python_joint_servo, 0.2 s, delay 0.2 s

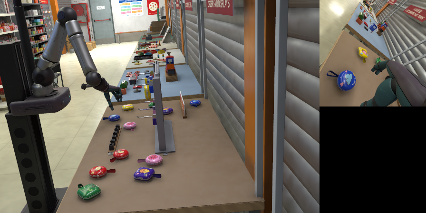R joints 1 32 -22 127 -94 -59 15, 429 20 110, 25 10 -96, 34 92 18, 84, tips 15 -3 125, 24 96 125, 6 96 125, -10 40 66, -21 39 59. Torso joints 674. Base. Camera 702 -1714 617, -1 95 -30, 100 -1 -9
arm.servo_j([0.023, 0.552, -0.384, 2.214, -1.637, -1.022, 0.263])
arm.gripper.move(0.084)
arm.move_thumb(0.015, -0.003, 0.125)
arm.move_index(0.024, 0.096, 0.125)
arm.move_middle(0.006, 0.096, 0.125)
arm.move_ring(-0.010, 0.040, 0.066)
arm.move_little(-0.021, 0.039, 0.059)
torso.move(0.674)
base.move(0.000, 0.000, 0.000)

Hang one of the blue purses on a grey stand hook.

arm.servo_j([-0.116, 0.586, -0.329, 2.266, -1.623, -0.836, 0.056])
arm.move_index(0.024, 0.097, 0.125)
